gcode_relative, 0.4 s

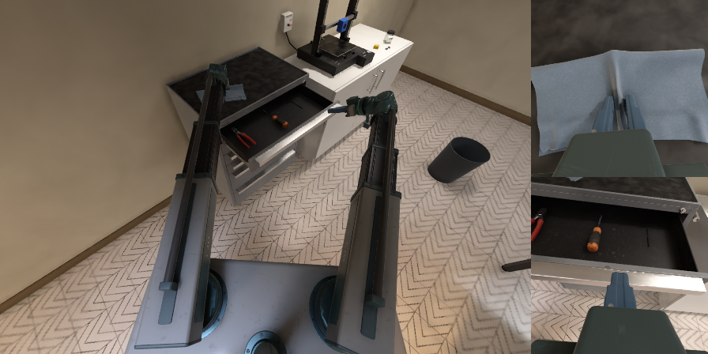R 807 -245 174, 57 57 -59, 72 -70 1, 0. L 973 286 125, 57 18 -80, 29 -96 -1, 15. Camera 33 3 765, 56 3 -83, 6 -100 0

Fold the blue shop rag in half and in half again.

T1 G91 G1 X0.2 Y-0.8 Z-0.5
T2 G91 G1 X-1.3 Y-0.7 Z20.0 A2.2 B-7.1 C-0.5 S0.0
